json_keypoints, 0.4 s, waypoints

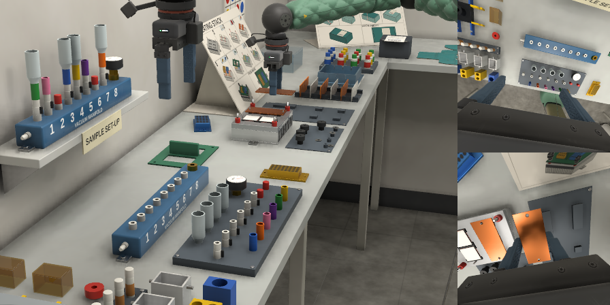R 735 -328 92, 0 0 -100, 1 -100 0, 49. L 693 556 329, 0 0 -100, 0 -100 0, 110. Base. Camera 195 1803 678, 29 -90 -34, -95 -31 0
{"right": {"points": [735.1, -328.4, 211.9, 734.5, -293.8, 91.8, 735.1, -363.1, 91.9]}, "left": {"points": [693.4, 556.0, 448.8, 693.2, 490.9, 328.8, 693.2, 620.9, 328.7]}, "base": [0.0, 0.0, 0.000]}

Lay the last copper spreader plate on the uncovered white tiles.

{"right": {"points": [734.7, -190.0, 214.4, 734.1, -160.1, 94.4, 734.6, -220.4, 94.5]}, "left": {"points": [692.9, 556.6, 448.7, 692.9, 491.5, 328.7, 692.9, 621.5, 328.6]}}
